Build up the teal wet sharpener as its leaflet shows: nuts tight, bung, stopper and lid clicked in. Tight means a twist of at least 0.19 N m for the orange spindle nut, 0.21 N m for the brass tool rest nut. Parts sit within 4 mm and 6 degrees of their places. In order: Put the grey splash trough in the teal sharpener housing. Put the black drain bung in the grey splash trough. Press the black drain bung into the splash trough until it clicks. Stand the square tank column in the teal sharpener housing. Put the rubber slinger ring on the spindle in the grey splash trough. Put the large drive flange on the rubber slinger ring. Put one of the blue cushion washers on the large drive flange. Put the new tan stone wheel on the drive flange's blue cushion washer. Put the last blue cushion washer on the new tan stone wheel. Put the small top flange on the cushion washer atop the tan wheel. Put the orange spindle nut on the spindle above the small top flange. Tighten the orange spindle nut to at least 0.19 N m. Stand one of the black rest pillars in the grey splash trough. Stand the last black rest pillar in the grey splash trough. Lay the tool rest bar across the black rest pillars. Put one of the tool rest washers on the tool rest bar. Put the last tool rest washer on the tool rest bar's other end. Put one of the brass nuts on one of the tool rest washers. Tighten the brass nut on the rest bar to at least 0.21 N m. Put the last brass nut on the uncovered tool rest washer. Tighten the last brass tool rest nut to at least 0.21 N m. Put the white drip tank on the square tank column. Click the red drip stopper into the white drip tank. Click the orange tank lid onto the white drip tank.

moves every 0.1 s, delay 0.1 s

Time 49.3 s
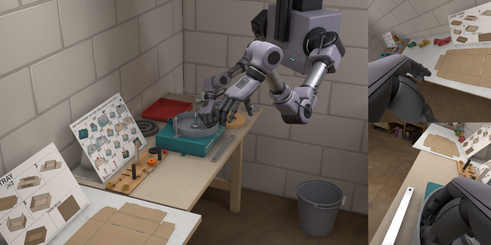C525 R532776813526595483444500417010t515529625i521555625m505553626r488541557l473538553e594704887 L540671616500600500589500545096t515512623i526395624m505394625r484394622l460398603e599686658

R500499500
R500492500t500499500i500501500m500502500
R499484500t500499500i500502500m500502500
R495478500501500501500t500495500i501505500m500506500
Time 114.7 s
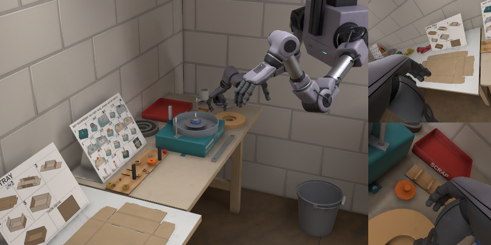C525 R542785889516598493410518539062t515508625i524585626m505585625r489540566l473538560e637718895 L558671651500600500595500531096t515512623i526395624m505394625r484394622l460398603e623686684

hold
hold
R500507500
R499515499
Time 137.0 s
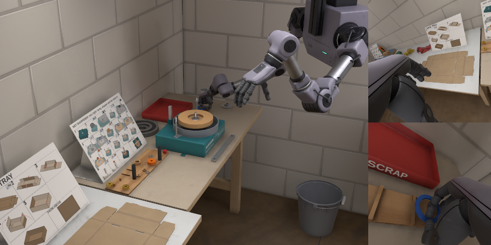C525 R525796913500600500432500573000t515536608i521553610m505545564r488542557l472539552e619721885 L558671651500600500595500531096t515512623i526395624m505394625r484394622l460398603e623686684

hold
hold
Rt501503499i500495497
R499500501
hold
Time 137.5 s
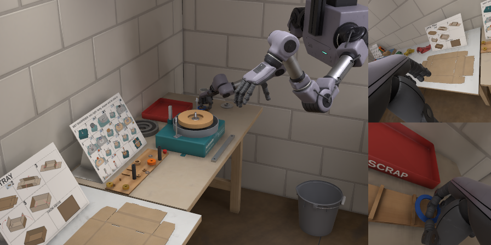C525 R525796914500600500432500573000t516536608i521553609m505545564r488542557l472539552e619721885 L558671651500600500595500531096t515512623i526395624m505394625r484394622l460398603e623686684

hold
hold
R500500501499500501500
R500501501498500501500
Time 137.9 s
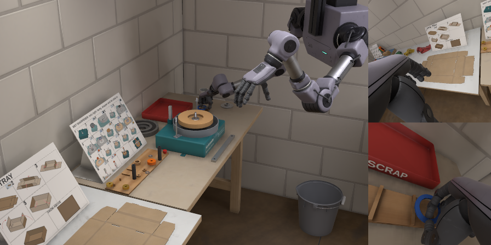C525 R525796914499600499432500573000t516536609i521553609m505545564r488542557l472539552e619720886 L558671651500600500595500531096t515512623i526395624m505394625r484394622l460398603e623686684

R500501501497500501500
R500501501497500501500
R500501501497500501500
R500501501497500501500
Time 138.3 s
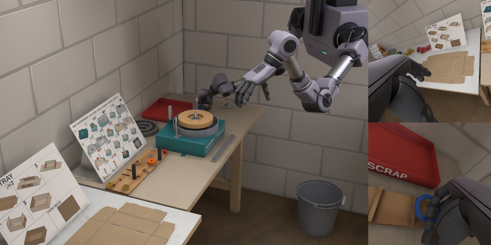C525 R524796914498600495432502573000t516536609i521553609m505545564r488542557l472539552e619720887 L558671651500600500595500531096t515512623i526395624m505394625r484394622l460398603e623686684

R500503500497500501500
R500505500
R500506500
R500506500
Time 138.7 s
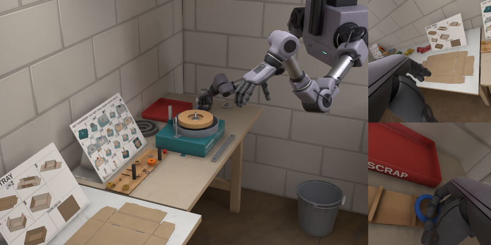C525 R524798914497600492432504573000t516536609i521553609m505545564r488542557l472539552e619720887 L558671651500600500595500531096t515512623i526395624m505394625r484394622l460398603e623686684

R500504500
hold
hold
Rt500503499i500497498
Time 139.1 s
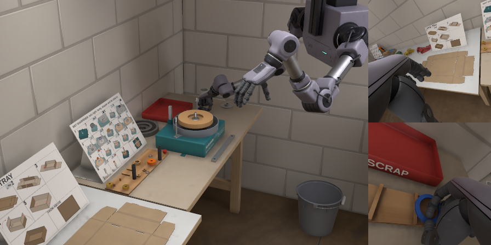C525 R524799914497600493432504573000t516536609i521553609m505545564r488542557l472539552e618720886 L558671651500600500595500531096t515512623i526395624m505394625r484394622l460398603e623686684

Rt500501500i500499500
Rt500499500i500501500
hold
Rt500498500i500502500
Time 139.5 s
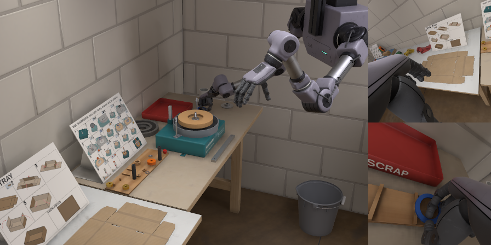C525 R524799914497600493432504573000t516535609i521553609m505545564r488542557l472539552e618720886 L558671651500600500595500531096t515512623i526395624m505394625r484394622l460398603e623686684

Rt500498500i500502500
Rt500496500i500503500
Ri500506500m500499504r500499503l500499503
Rt500499500m500500506r500499505l500499505
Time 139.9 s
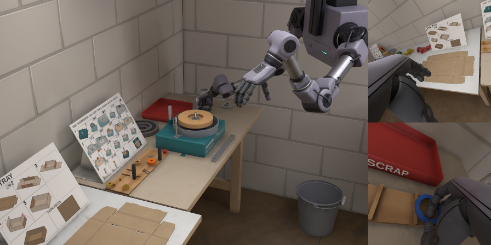C525 R524799914497600493432504573004t515532609i522557609m505545565r488542558l472539552e618720886 L558671651500600500595500531096t515512623i526395624m505394625r484394622l460398603e623686684

Rm500500506r500499506l500498505
R500499500m500500506r500499505l500499504
R500493500m500499504r500499504l500499503
R500487500m500499503l500500502
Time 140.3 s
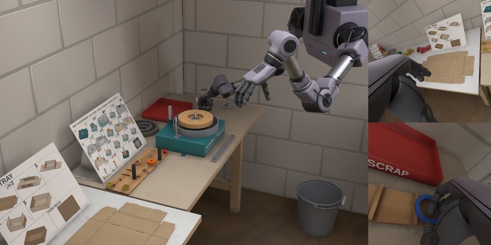C525 R524797914497600493432503573005t516532609i522560609m505544573r489540565l473537559e619720887 L558671651500600500595500531096t515512623i526395624m505394625r484394622l460398603e623686684

R500484501500498500500
R499485501501496500500m500500501
R497487501501493499500
R496489501502489499500
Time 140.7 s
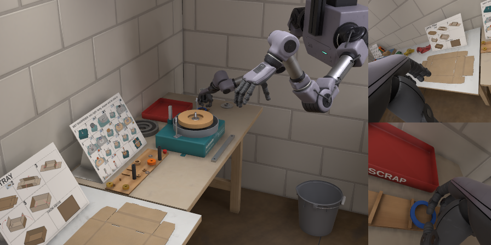C525 R524791914498600493428503569005t516532609i522560609m505544574r489540566l473538559e621718891 L558671651500600500595500531096t515512623i526395624m505394625r484394622l460398603e623686684

R495490503502488499500
R494492503502488500500
R494494503502491500500
R496497502501494500500
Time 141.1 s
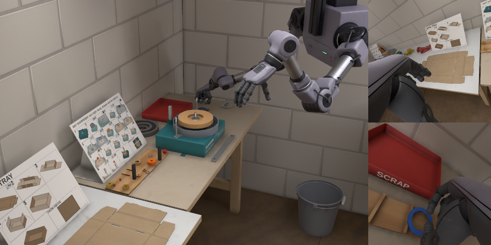C525 R522788916499600497417501556005t516532609i522560609m505544574r489540566l473538559e621716894 L558671651500600500595500531096t515512623i526395624m505394625r484394622l460398603e623685684

R498499500500497500500
hold
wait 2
Rt500499501i500502503m500500501
Rt499492508i501511511m500501512
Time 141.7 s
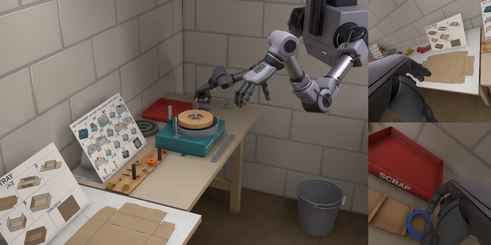C525 R521788915499600497416501554005t516532609i522561610m505544574r489540566l473538559e620716894 L558671651500600500595500531096t515512623i526395624m505394625r484394622l460398603e623686684

Rt499480515i502527516m500514534
Rt500467514i503538512m500537546
Rt501466507i503532504m500557538
Rt501476501i502516499m500544518
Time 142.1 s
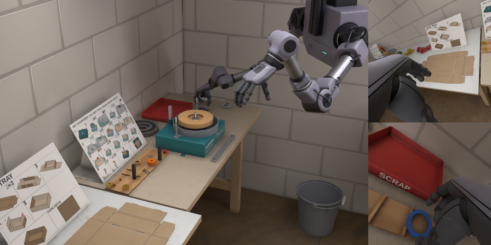C525 R521788916499600497416501554072t515501625i525599626m505576622r489540566l473538559e620716894 L558671651500600500595500531096t515512623i526395624m505394625r484394622l460398603e623686684

Ri501506498m500527502
Rt500494499m500512499
hold
hold
